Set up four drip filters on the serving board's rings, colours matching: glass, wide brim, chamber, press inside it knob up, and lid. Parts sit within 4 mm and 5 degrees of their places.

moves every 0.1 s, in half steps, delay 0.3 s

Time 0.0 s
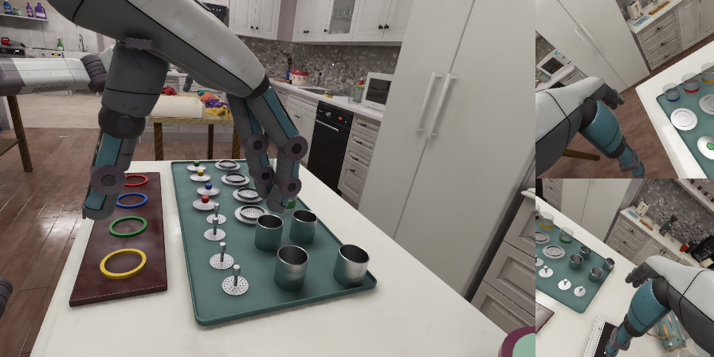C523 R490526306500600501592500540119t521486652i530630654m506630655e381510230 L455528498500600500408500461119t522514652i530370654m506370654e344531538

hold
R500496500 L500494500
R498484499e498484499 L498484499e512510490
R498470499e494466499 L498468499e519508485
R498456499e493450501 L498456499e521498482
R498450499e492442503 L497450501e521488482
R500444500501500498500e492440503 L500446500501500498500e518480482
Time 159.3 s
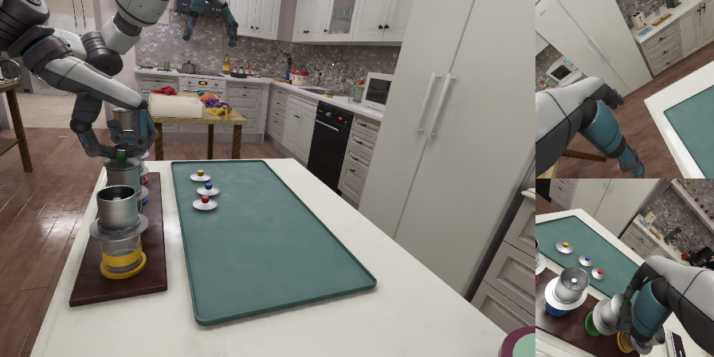C523 R443547371509599493593494535004t525540633i527572636m509555584e408486249 L455490498500600500408500461119t522514652i530370654m506370654e355514524

hold
R500502500t500502500i500498499
R500504500t500501500i500499500
Rt500499500i500501500
hold
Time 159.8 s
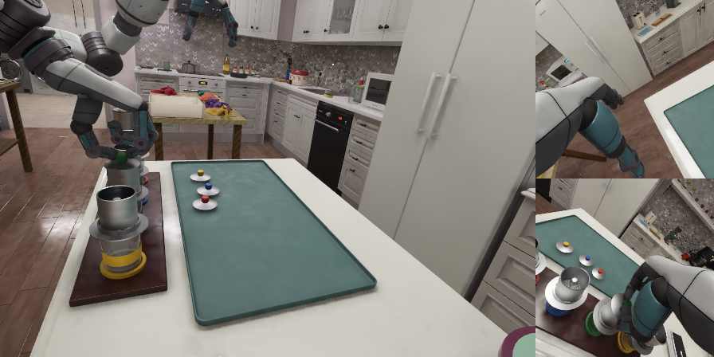C523 R443548371509599493593494535003t524540633i527572636m509555583e408486249 L455490498500600500408500461119t522514652i530370654m506370654e355514524

R500500500t500498500i500501500
R500496500i500501500
R500490500t500497500i500503500
R502486501t500496500i499507500m500500503
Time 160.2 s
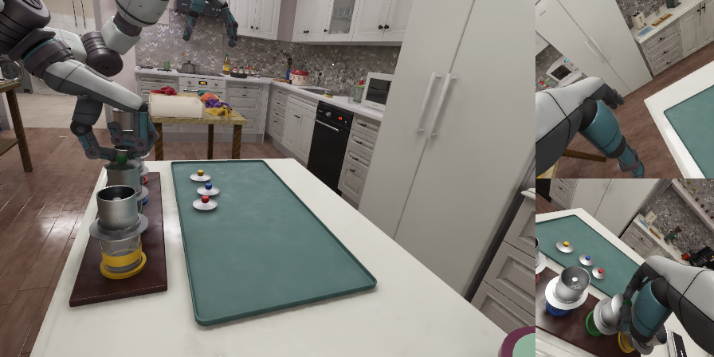C523 R443548371509599493593494535005t524539633i527573636m509555583e408486249 L455490498500600500408500461119t522514652i530370654m506370654e355514524

R504476505t500498500m500499506
R509468514499500502500t500502500i499502500m500500507
R524480541501500503500t500499500i499503500m500500506e533476540
R541502569503498504500e551470562
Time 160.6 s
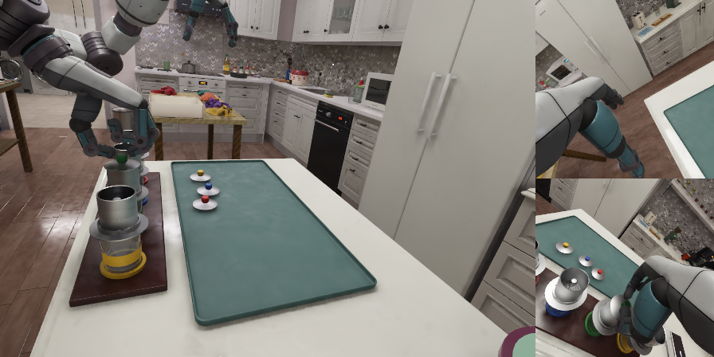C523 R443546371509599493593494535009t524536633i527576636m509555584e408486249 L455490498500600500408500461119t522514652i530370654m506370654e355514524

R551524585503498504500
R552538588503500504500m500500501
R552546588504500505500
R552550583505500503500
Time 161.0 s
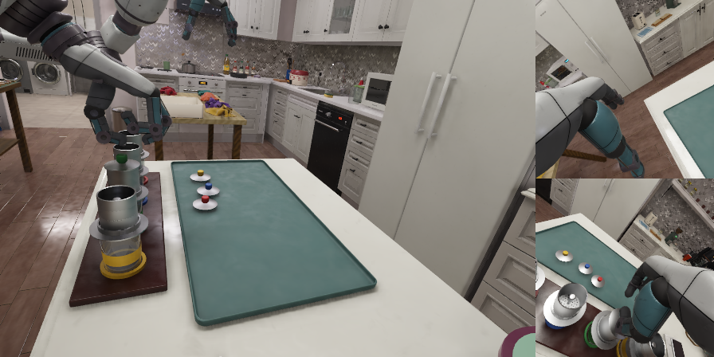C523 R447542378507600494593495536012t524535633i526581636m509555592e414481256 L455489498501600500408501461119t522514652i530370654m506370654e355513524

R548554581506500501500e547510579
R546558580506500501500
R547560579505500503500
R545566575505500503500
